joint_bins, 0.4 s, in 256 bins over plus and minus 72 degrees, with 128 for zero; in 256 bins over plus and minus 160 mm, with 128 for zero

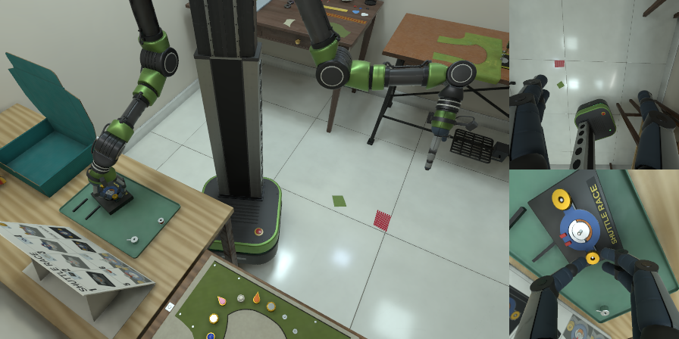R joints 19 -11 84 -33 -45 -127, 386 -368 65, -2 0 -100, -57 82 1, 20, tips 0 -19 146, 12 18 146, -12 18 147. L joints 80 20 81 42 -102 79, 247 722 266, 7 15 -99, 89 -45 0, 126, tips 0 75 145, 12 -74 147, -12 -74 147. Torso joints 836. Base. Camera 1026 268 1022, -64 -10 -76, -13 99 -3

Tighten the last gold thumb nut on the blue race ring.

135 126 129 160 139 76 21 128 126 128 128 125 128 128 126 128 128 128 128 128 128 128 255 128 128 128 128 128 128 128 128 128 128 128 128 128
